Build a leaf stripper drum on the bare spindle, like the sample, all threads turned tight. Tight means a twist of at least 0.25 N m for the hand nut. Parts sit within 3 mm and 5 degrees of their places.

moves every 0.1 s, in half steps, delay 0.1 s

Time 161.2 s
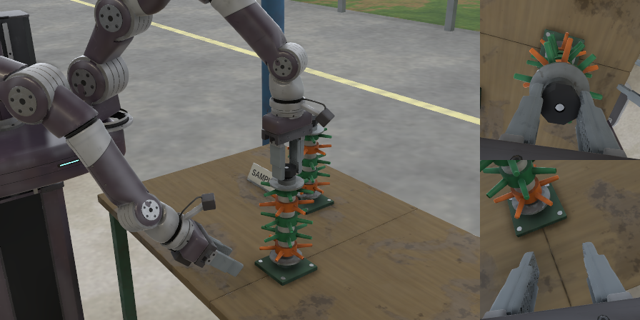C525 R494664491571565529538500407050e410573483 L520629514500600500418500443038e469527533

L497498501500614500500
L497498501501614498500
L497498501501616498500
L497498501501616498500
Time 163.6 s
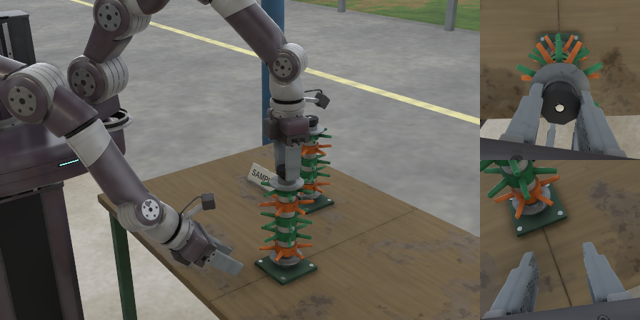C525 R494663491571565529538500407050e410573483 L520629514500600500530500405038e469528533

L496496498500526500500
hold
hold
L496496498500500500514
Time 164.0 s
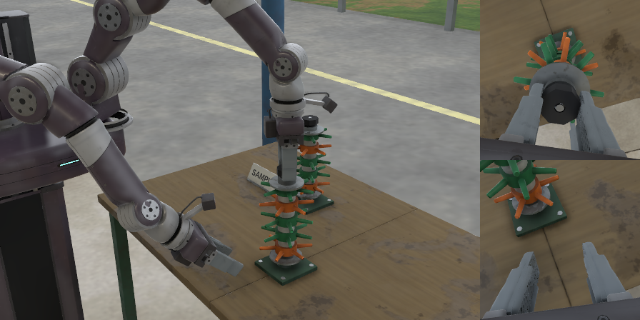C525 R494663491571565529538500407050e410573483 L520629514500600500509500400038e469528533

hold
hold
hold
L497498501498492499500
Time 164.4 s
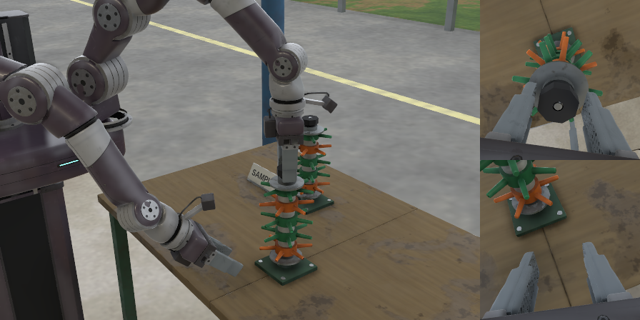C525 R493663490571564529538500407050e410573483 L520629514500600500509500400052e469528533

L497498501498456499500
L497498501500416500500
L496498500500396500500
L496498500500392500500
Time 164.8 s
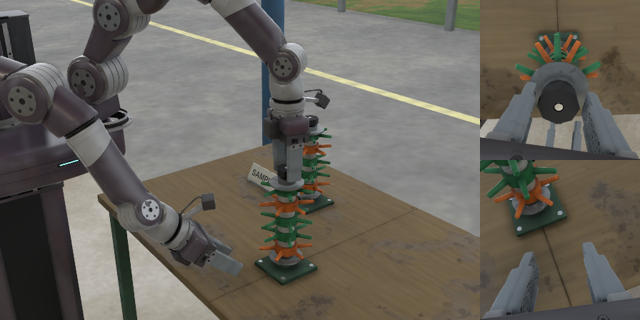C525 R494663491571564529538500407050e410573483 L520629514500600500547500412052e469528533

L497498501500392500500
L497498501500392500500
L497498501500392500500
L497496501500392500500
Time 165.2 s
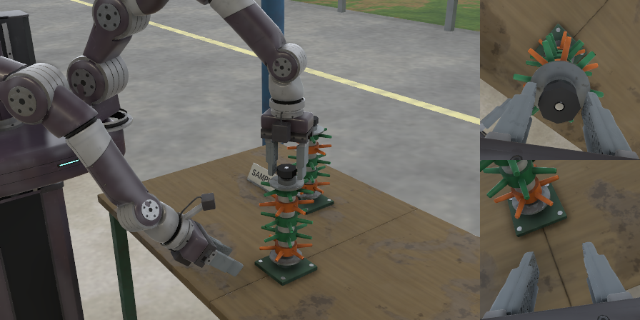C525 R494663491571565529538500407050e410573483 L520630514500600500596500471052e469528533

L497496501500392500500
L496498500498390499500
L496498500498392499500
L497498501499394502500
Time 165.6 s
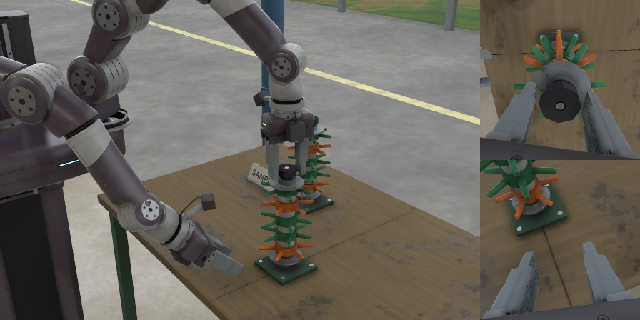C525 R494663491571564529538500407050e410573483 L520629514501600500583500556052e469528533

L497498501499392502500
L497498501500392500500
L497498501500392500500
L496498500498392499500
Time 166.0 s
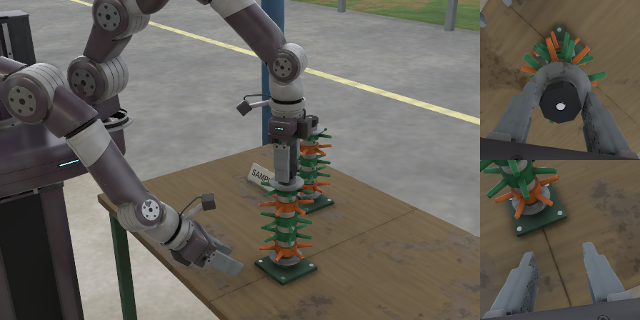C525 R494664491571565529538500407050e410573483 L520629514500600500529500596052e469528533

L496498500498392499500
L497496501500392500500
L497496501500392500500
L497498501500392500500
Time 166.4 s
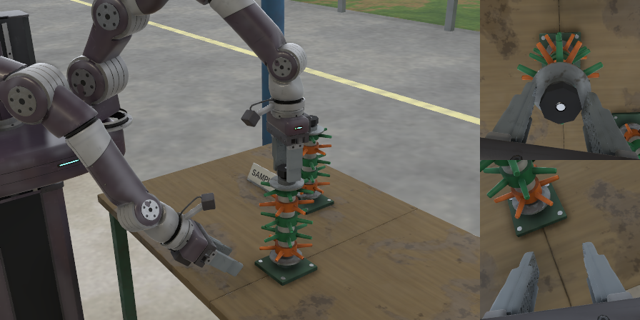C525 R494663491571564529538500407050e410573483 L520629514500600500444500583052e469528533

L497498501498392499500
L497498501498392499500
L496498500498392499500
L496498498500392500500
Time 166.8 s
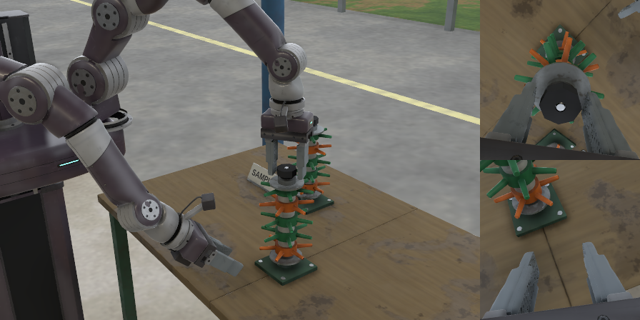C525 R494663491571564529538500407050e410573483 L520629514500600500404500528052e469528533

L498496499500392500500
L497496501500392500500
L497498501498392499500
L497498501498400499500
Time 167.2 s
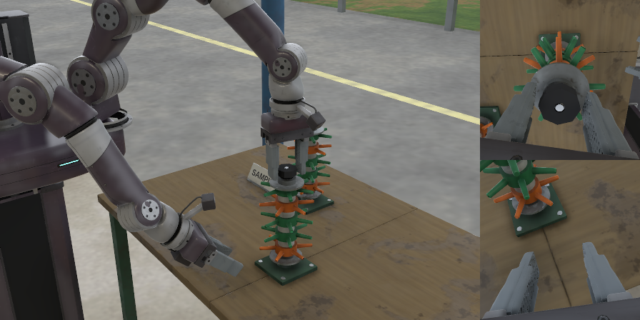C525 R494663491571564529538500407050e410573483 L520629514500600500412500452052e469528533

L497498501500436500500
hold
L496498500500496500500
L497496501500500500460
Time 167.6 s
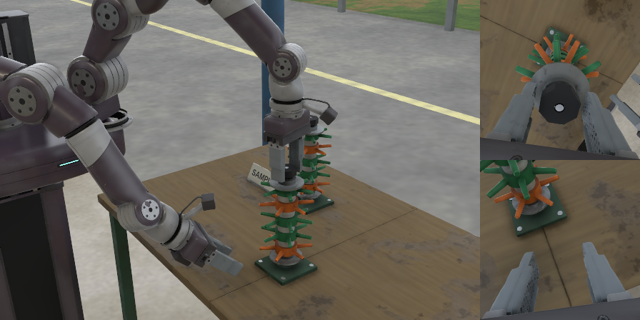C525 R494663491571564529538500407050e410573483 L520629514500600500437500423052e469528533

L497496501500500500460
L496498498500502500462
hold
L498498499500508500500
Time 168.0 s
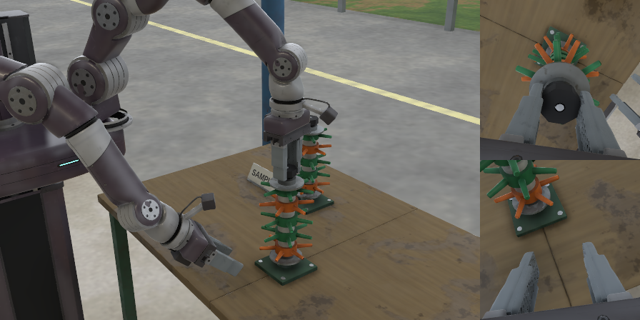C525 R494663491571565529538500407050e410573483 L520629514500600500436500423038e469528533

L498498499500546500500
L498498499500588500500
L498498499500612500500
L498498499500616500500
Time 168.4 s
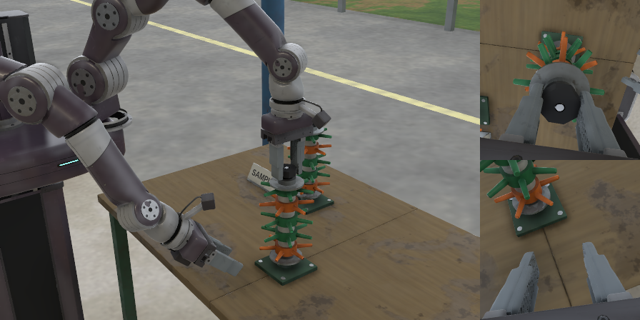C525 R493663491571564529538500407050e410573483 L520629514500600500406500465038e469529533

L498498499501616498500
L498498499501616498500
L498498499501618498500
L498498499501618498500
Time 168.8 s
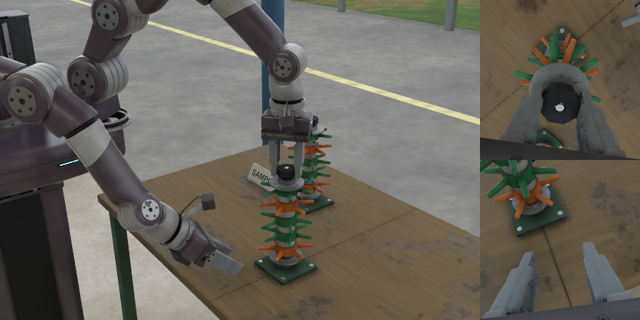C525 R494663491571565529538500407050e410573483 L520630514500600500411500546038e469529533

L498498499501616498500
L498498499501616498500
L498498499501616498500
L498498499501618498500
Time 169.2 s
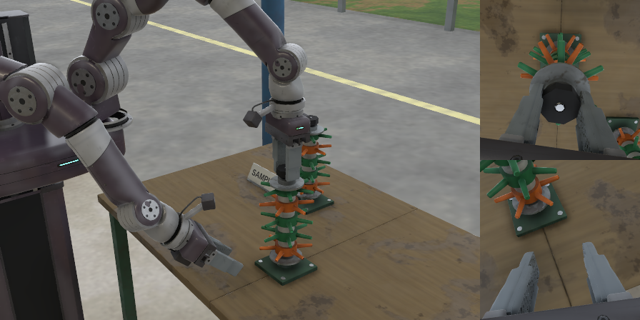C525 R494663491571565529538500407050e410573483 L520630514500600500474500597038e469529533

L498498499501618498500
L498498499499616497500
L498498499499618497500
L499498497501618498500
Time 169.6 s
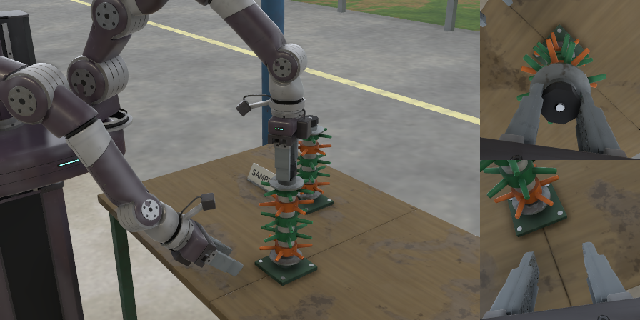C525 R494663491571564529538500407050e410573483 L520630514500600500555500583038e469529533

L499498497500616500500
L499498497498614499500
L499498497498616499500
L499498497501616498500
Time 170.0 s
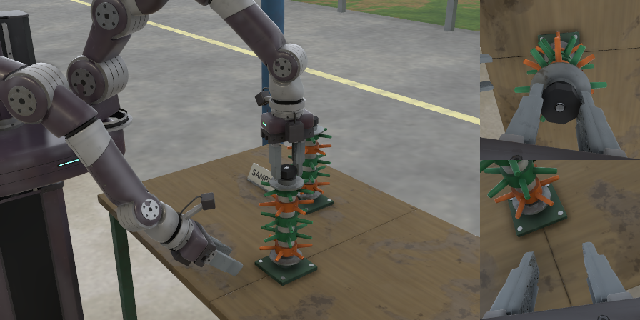C525 R493663491571564529538500407050e410573483 L520630514500600500597500525038e469529533

L499498497501616498500
L497498497500616500500
L497498497500616500500
L496498498498616499500
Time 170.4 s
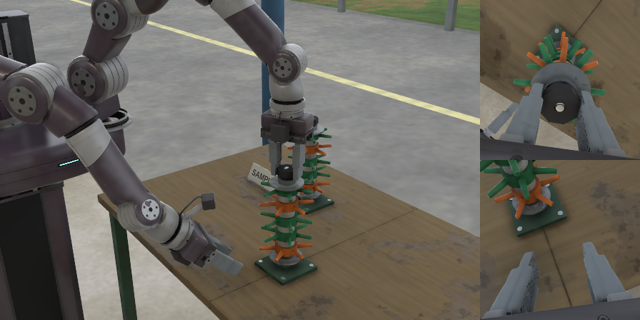C525 R494663491571565529538500407050e410573483 L520630514500600500583500445038e469529533

L496498498498616499500
L496498498500608500500
L496498498500568500500
L496498498498528499500
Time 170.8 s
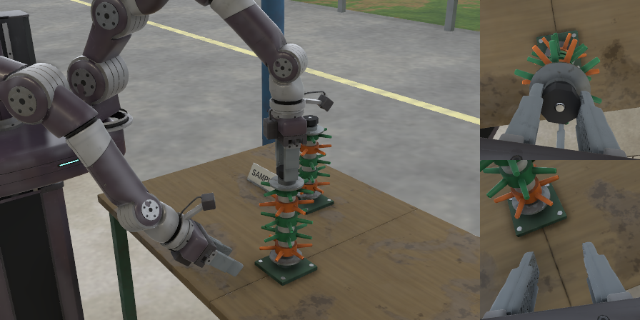C525 R494663491571565529538500407050e410573483 L520630514500600500517500401038e469529533

hold
hold
L496498498500498500514
hold
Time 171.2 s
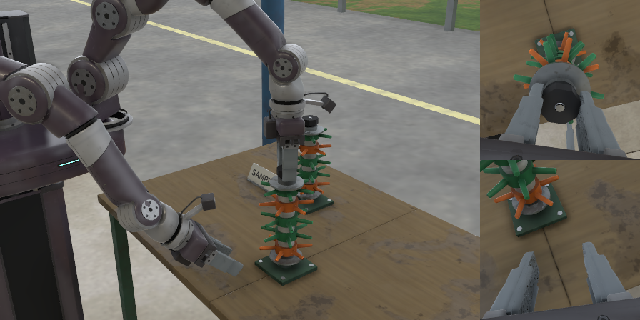C525 R494663491571565529538500407050e410573483 L520630514500600500515500401038e469529533

hold
hold
L497496501498492499500
L497496501498456499500
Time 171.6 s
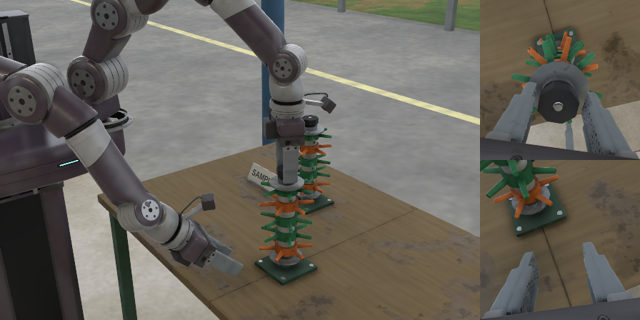C525 R494663491571564529538500407050e410573483 L520630514500600500516500401052e469529533

L497498501500418500500
L497498501500396500500
L497498501500392500500
L497498501500392500500
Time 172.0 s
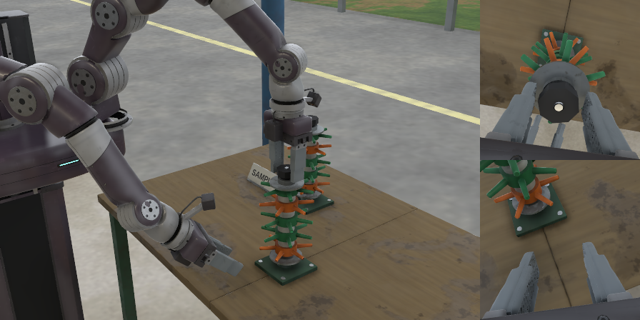C525 R494663491571564529538500407050e410573483 L520630514500600500568500427052e469529533

L496498500500392500500
L496498500500392500500
L497496501500390500500
L497496501500392500500
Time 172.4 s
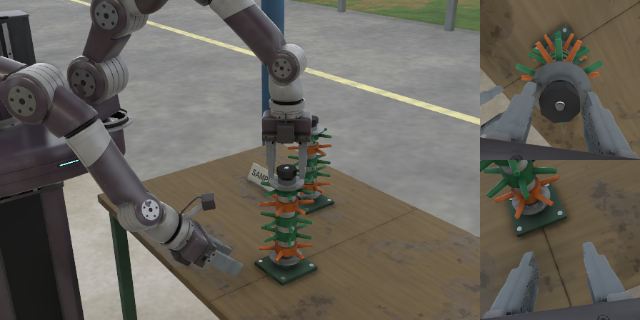C525 R494663491571564529538500407050e410573483 L520630514500600500600500496052e469529533

L497498501500392500500
L497498501498394499500
L497498501498394499500
L496498500499392502500
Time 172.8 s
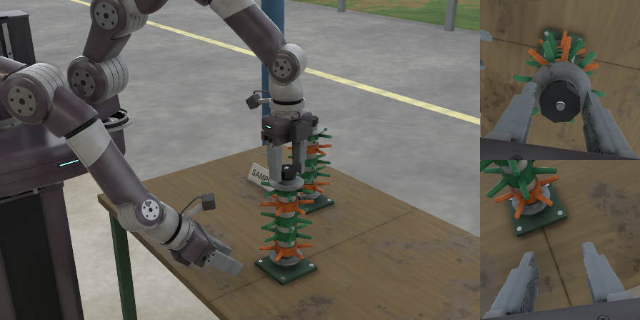C525 R494663491571564529538500407050e410573483 L520630514500600500567500575052e469529533

L496498500499392502500
L498498499500392500500
L497496501500390500500
L497496501498392499500
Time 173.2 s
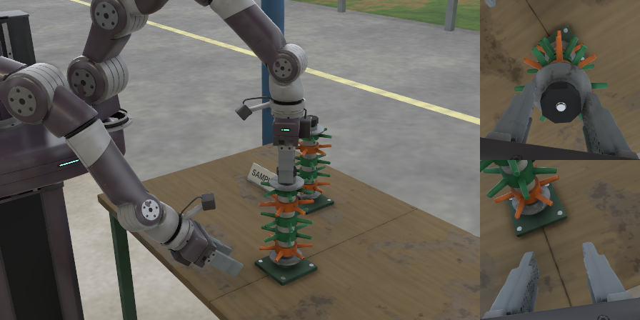C525 R494663491571565529538500407050e410573483 L520630514500600500494500600052e469529533

L497498501498392499500
L497498501500392500500
L496498500500392500500
L496498498500392500500
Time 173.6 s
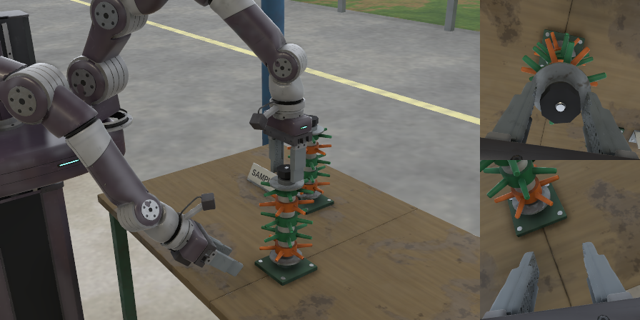C525 R494663491571565529538500407050e410573483 L520630514500600500425500567052e469529533

L497498501500392500500
L497496501498392499500
L497496501498400499500
L497498501500436500500
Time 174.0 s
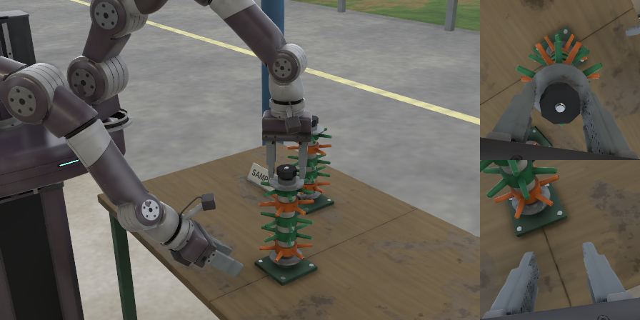C525 R494663491571564529538500407050e410573483 L520630514500600500400500496052e469529533

L497498501500476500500
hold
L498498499500500500460
L496498500500500500460
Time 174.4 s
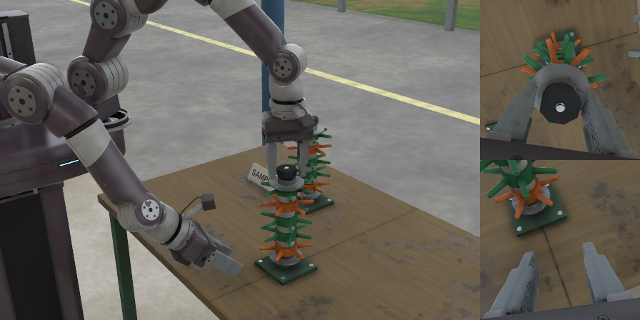C525 R494663491571564529538500407050e410573483 L520630514500600500401500485052e469529533

L497498501500500500460
L497496501501500498490
L497496501501508498490
L497496501501546498490
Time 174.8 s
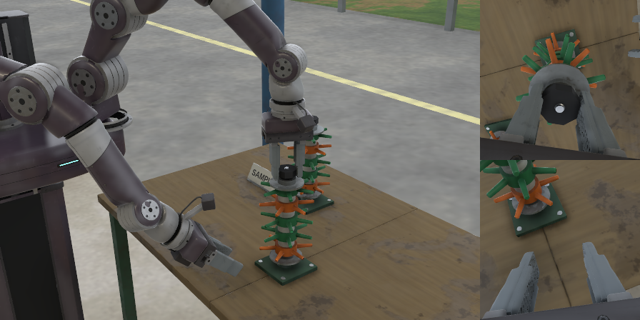C525 R494664491571565529538500407050e410573483 L520630514500600500401500485038e469529533

L497496501501588498500
L497496501501610498500
L497496501501614498500
L499496502501616498500
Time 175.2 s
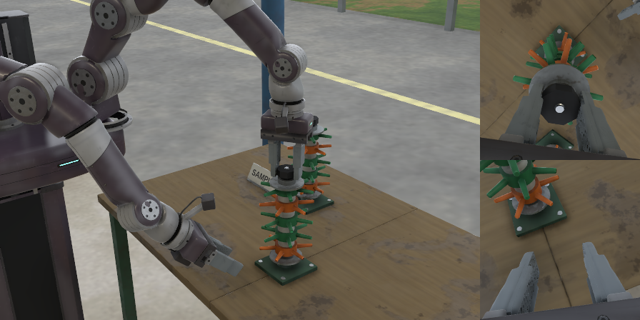C525 R494663491571564529538500407050e410573483 L520630514499600500411500545038e469529533

L500496500501616498500
L500496500499614497500
L500496500499614497500
L500496500499614497500
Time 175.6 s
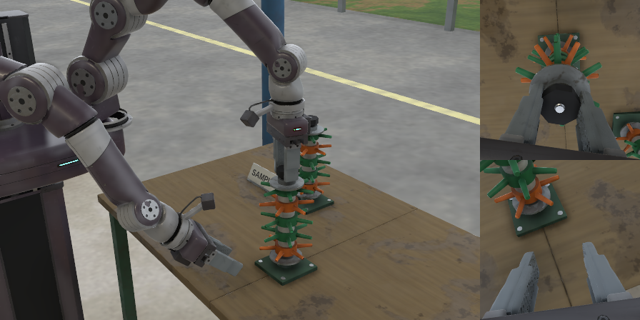C525 R493663491571564529538500407050e410573483 L520630514499600500484500599038e469529533

L501496498499614497500
L501496498499616497500
L501496498499616497500
L501496498499614497500
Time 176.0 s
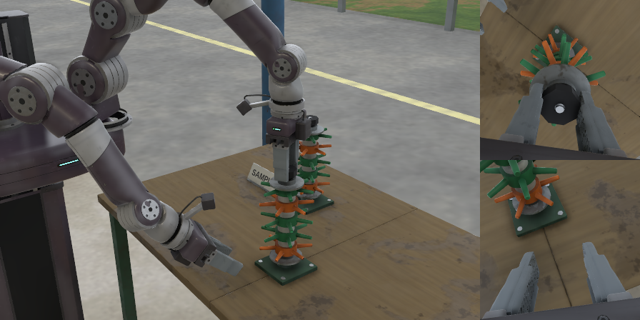C525 R493663491571564529538500407050e410573483 L520630514499600500563500578038e469529533

L499496497498614499500
L499496497498616499500
L499496497498616499500
L499496497498614499500
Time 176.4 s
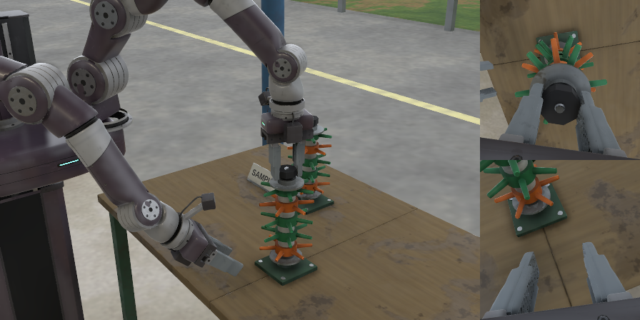C525 R494663491571565529538500407050e410573483 L520630514500600500599500517038e469529533

L497496497498616499500
L497496497498616499500
L497496497500608500500
L497496497500570500500
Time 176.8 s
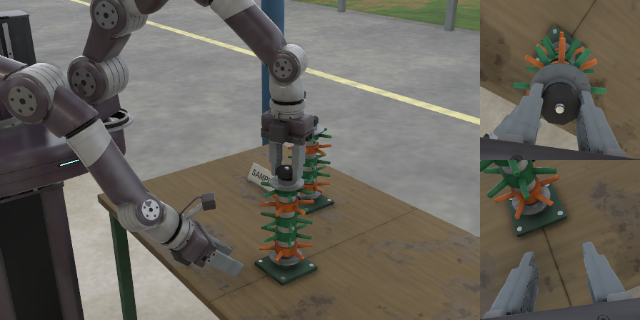C525 R494663491571565529538500407050e410573483 L520630514500600500574500433038e469529533

L497496497500530500500
hold
hold
L496496498498548499500
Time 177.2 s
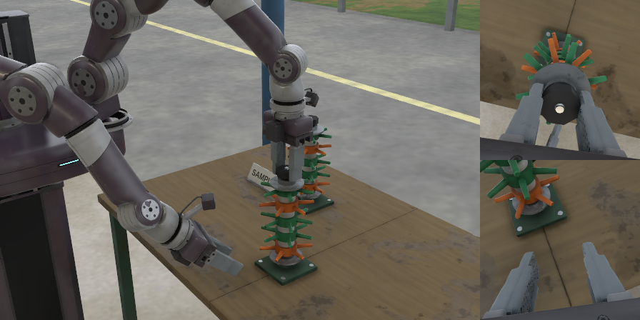C525 R494663491571565529538500407050e410573483 L520630514500600500566500424038e469529533

L496496498498588499500
L496496498500570500500
hold
L496496498498508499500
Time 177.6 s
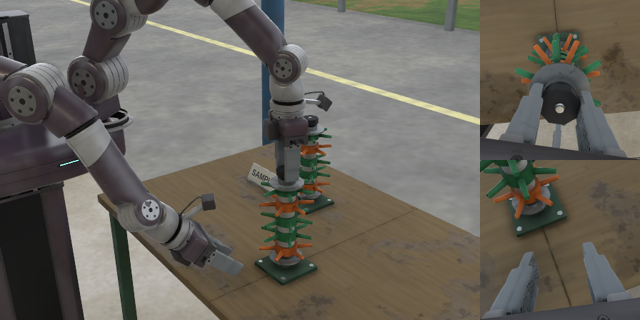C525 R494663491571565529538500407050e410573483 L520630514500600500531500405038e469529533

hold
hold
L496496498500504500514
hold
hold
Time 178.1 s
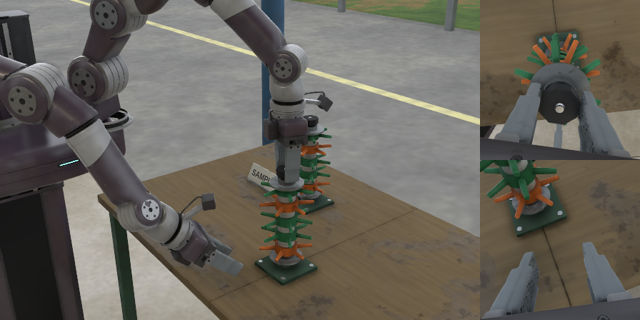C525 R494663491571564529538500407050e410573483 L520630514500600500529500404052e469529533

hold
L497500501498494499500
L497498501498458499500
L496498500500418500500
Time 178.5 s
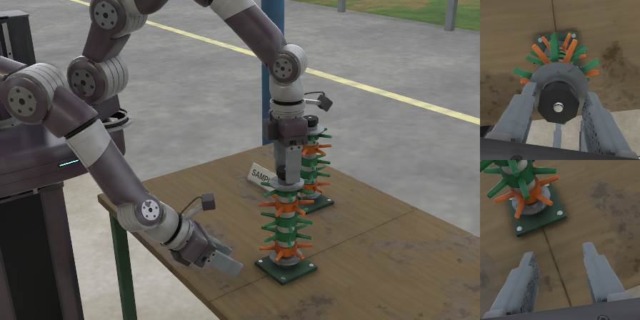C525 R494664491571564529538500407050e410573483 L520630514500600499533499406052e469529533

L496498500500396500500
L496498500500398500500
L497498501500436500500
L497498501500476500500
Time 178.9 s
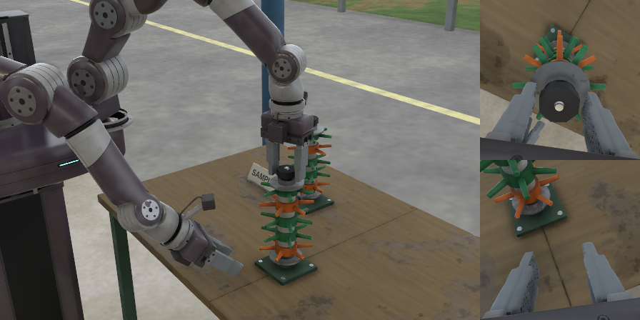C525 R494663491571564529538500407050e410573483 L520630514500600500587500451052e469529533

hold
L497496501500500500460
L497496501500500500460
L497498501500500500460
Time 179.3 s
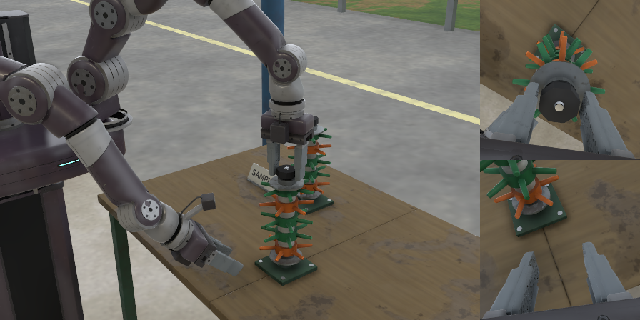C525 R494663491571564529538500407050e410573483 L520630514500600500588500453038e469529533

L498498499500500500490
L498498499500508500490
L498498499500548500490
L498498499501584498500
L498498499501568498500
